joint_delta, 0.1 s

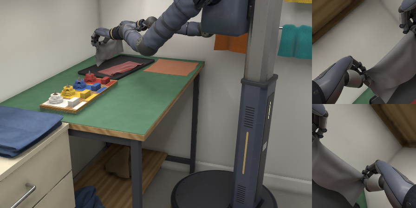R joints 39 12 -25 62 11 -21 10, 785 -165 155, 61 7 -79, 76 20 61, 0, tips 16 52 119, 22 61 126, 3 55 124, -12 51 122, -27 53 109. L joints 42 3 -44 62 -33 -42 63, 762 45 153, 61 6 -79, -79 4 -61, 0, tips 19 -48 121, 21 -60 126, 4 -43 123, -13 -47 121, -27 -49 110. Torso joints 777. Base. Camera -578 1457 596, 52 -76 -38, -83 -56 0

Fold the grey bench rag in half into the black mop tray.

R541490484443518514492500t504525483i497473488m502491495r500500500l500500500 L530487507449512523497500t502469480i498527488m501508495r500499500l500500500 B500500500
